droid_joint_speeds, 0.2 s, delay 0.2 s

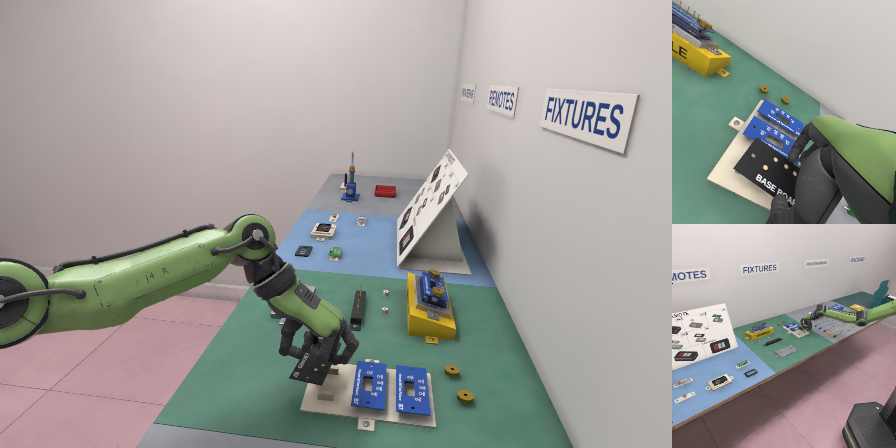R joints 32 34 64 -76 52, 575 -527 54, 0 0 -100, 43 -90 0, 27, tips 16 18 107, 16 77 108, 7 44 63, -10 41 57. Torso joints 710. Base. Camera 123 -900 475, 75 58 -31, 62 -79 4

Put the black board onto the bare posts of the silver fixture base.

[-0.30, 0.08, 0.49, -0.42, 0.50, 0.87, 0.000, 0.000, 0.000, 0.000, 0.000, 0.000, 0.000, 0.000, 0.000, 0.000, 0.000, 0.000, 0.000, 0.000, 0.000, 0.00]
